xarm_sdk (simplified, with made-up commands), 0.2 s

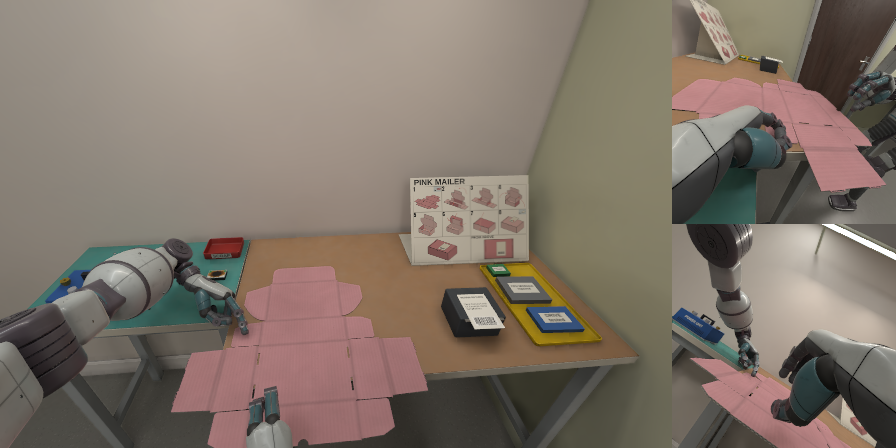R 446 184 76, 69 33 -64, 57 29 77, 40, tips 21 28 153, 30 88 155, 6 88 154. L 664 418 4, -67 -24 -71, -34 94 0, 0, tips 45 -96 117, 41 -136 150, 7 -50 80. Base. Head 9 32. Camera 193 15 686, 83 14 -53, 16 -99 0
right.set_servo_cartesian([445.8, 183.6, 76.2, 129.7, 0.5, 115.9])
right.set_gripper_position(286)
right.move_thumb(21.5, 27.6, 153.3)
right.move_index(29.6, 87.9, 154.6)
right.move_middle(6.0, 88.3, 154.4)
left.set_servo_cartesian([664.3, 418.0, 3.8, -179.8, -45.0, -160.5])
left.set_gripper_position(0)
left.move_thumb(44.6, -95.8, 117.4)
left.move_index(40.6, -135.7, 149.8)
left.move_middle(7.2, -49.8, 79.7)
base.move(0.0, 0.0, 0.0)
head.move(9.3, 32.3)

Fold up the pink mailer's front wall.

right.set_servo_cartesian([414.1, 199.2, 52.8, 126.9, 0.5, 115.4])
right.set_gripper_position(288)
right.move_thumb(21.6, 27.3, 153.4)
right.move_index(29.6, 87.8, 154.7)
right.move_middle(6.0, 87.4, 154.0)
left.set_servo_cartesian([664.8, 417.9, 4.0, -179.9, -45.0, -160.5])
left.move_thumb(44.4, -95.7, 117.4)
left.move_index(40.5, -135.5, 149.9)
left.move_middle(7.2, -49.8, 79.6)
base.move(0.1, 0.0, 0.0)
